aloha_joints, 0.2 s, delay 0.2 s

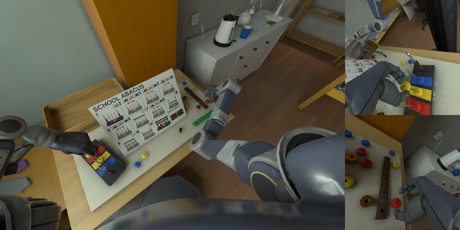R joints -8 36 50 72 -2 -67 -42, 580 -354 49, 0 0 -100, 100 -1 0, 42, tips 15 19 124, 24 75 126, 6 75 126, -10 40 66, -22 39 60. L joints 91 60 -87 101 99 -97 -86, 317 303 157, 0 0 -100, 15 99 0, 22, tips 15 -28 124, 24 -65 125, 7 -65 125, -10 -43 56, -22 -41 51. Torso joints 622. Base. Head -11 57. Camera 101 -13 689, 53 -11 -84, -20 -98 0
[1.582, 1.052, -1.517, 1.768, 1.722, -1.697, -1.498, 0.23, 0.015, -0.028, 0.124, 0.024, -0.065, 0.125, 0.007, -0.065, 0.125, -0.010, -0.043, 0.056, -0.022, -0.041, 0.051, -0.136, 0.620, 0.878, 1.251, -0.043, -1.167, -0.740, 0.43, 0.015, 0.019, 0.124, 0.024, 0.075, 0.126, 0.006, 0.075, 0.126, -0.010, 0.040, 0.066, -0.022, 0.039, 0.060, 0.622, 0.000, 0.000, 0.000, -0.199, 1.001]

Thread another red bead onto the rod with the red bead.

[1.612, 0.958, -1.642, 1.680, 1.602, -1.613, -1.620, 0.07, 0.017, -0.044, 0.120, 0.023, -0.058, 0.123, 0.006, -0.057, 0.122, -0.011, -0.043, 0.056, -0.021, -0.041, 0.051, -0.136, 0.619, 0.879, 1.248, -0.042, -1.164, -0.741, 0.43, 0.015, 0.018, 0.124, 0.024, 0.075, 0.126, 0.006, 0.075, 0.126, -0.010, 0.041, 0.066, -0.021, 0.039, 0.060, 0.623, 0.000, 0.000, 0.000, -0.202, 1.001]
